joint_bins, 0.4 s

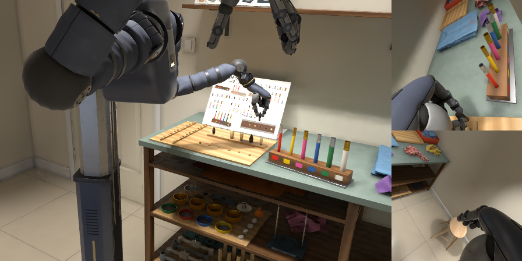R joints -49 80 105 116 98 -107 17, 316 -469 582, 0 0 -100, 100 0 0, 96, tips 15 -12 123, 21 106 124, 4 106 125, -13 107 122, -28 104 102. L joints -10 36 29 105 46 -72 -11, 439 499 186, 2 -1 -100, -100 -5 -2, 1, tips 15 -34 124, 16 -56 126, 6 -44 66, -10 -41 59, -21 -41 53. Torso joints 851. Base. Camera 282 -1073 643, -7 94 -33, 100 9 3

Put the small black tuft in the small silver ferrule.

128 128 128 128 128 128 128 255 128 128 128 128 128 128 128 128 128 128 128 128 128 128 128 172 130 86 126 115 114 145 0 128 128 128 128 128 128 128 128 128 128 128 128 128 128 128 128 128 128 128
